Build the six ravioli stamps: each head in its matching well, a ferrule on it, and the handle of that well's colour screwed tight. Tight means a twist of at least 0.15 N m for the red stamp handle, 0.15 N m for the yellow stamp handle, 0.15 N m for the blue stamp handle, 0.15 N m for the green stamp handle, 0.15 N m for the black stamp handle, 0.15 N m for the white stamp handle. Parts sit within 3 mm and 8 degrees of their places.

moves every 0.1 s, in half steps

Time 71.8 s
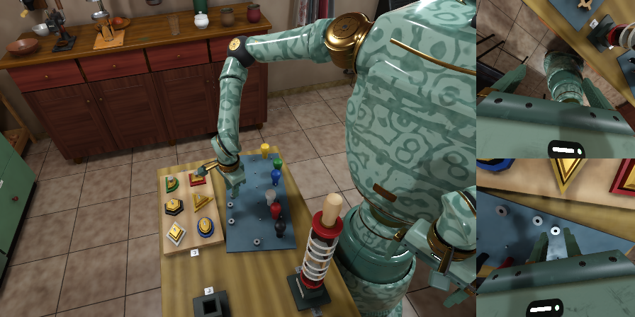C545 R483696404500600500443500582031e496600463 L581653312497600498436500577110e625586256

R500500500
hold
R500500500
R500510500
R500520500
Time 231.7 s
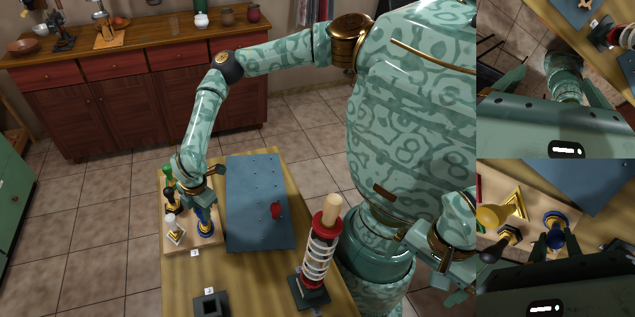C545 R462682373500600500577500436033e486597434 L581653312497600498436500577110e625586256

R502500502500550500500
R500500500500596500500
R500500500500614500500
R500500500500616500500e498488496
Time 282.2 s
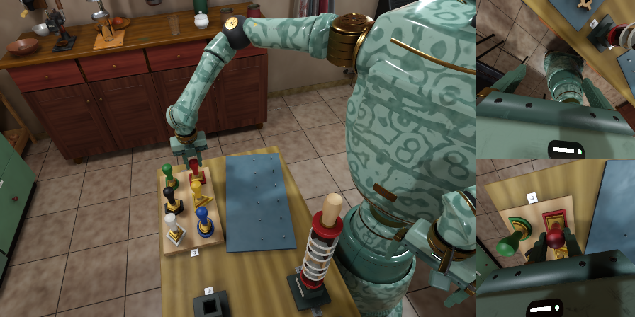C545 R450683424500600500596500527033e494585463 L581653312497600498436500577110e625586256

hold
hold
hold
hold
R502482500
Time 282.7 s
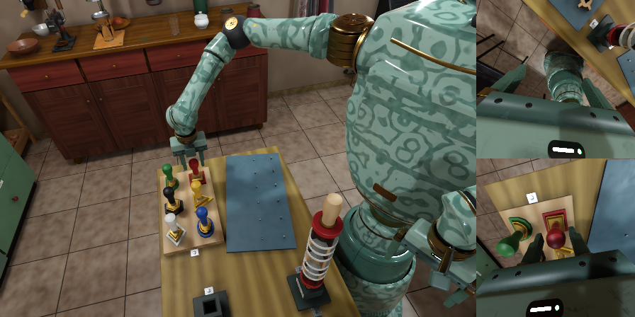C545 R450683424500600500597500526050e494585463 L581653312497600498436500577110e625586256

R502462500
R502440502
R506424501
R517424506500498500500
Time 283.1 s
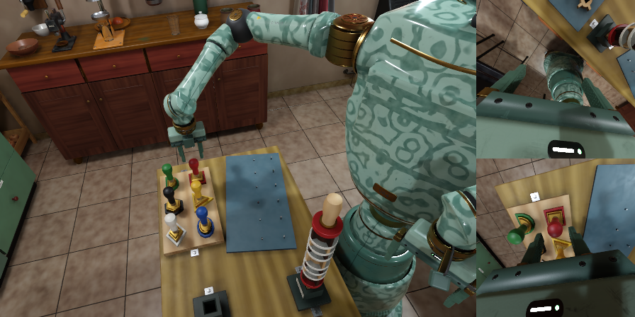C545 R451671424499600500597501526050e497582469 L581653312497600498436500577110e625586256

R528432513500496500500
R534454516
R534478514502498498500
R521492508
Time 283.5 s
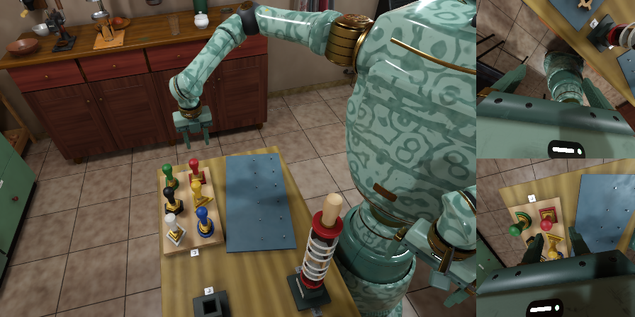C545 R458660427499600500596501528050e503581478 L581653312497600498436500577110e625586256

hold
hold
hold
hold
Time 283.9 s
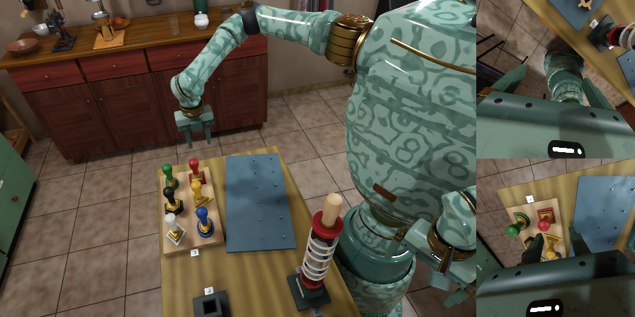C545 R458660427500600500596500528050e504581478 L581653312497600498436500577110e625586256

hold
hold
hold
hold
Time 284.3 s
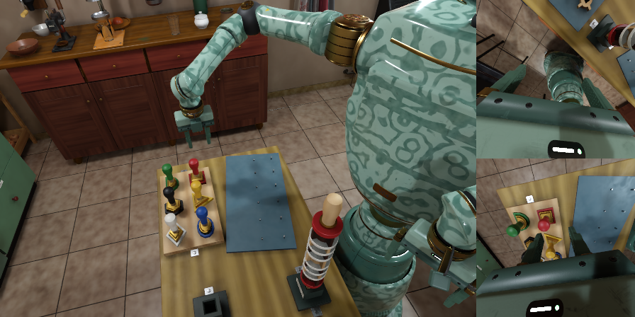C545 R458660427500600501596500528050e504581478 L581653312497600498436500577110e625586256

hold
hold
hold
hold
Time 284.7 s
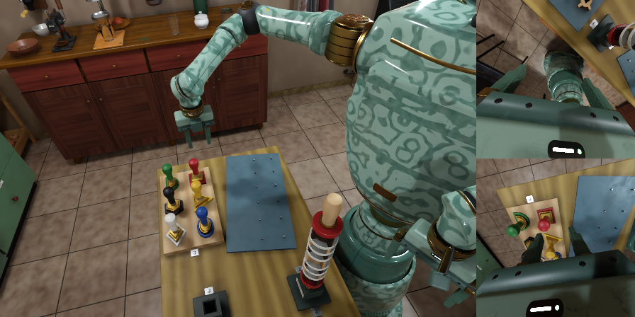C545 R458660427500600501596500528050e504581478 L581653312497600498436500577110e625586256

done
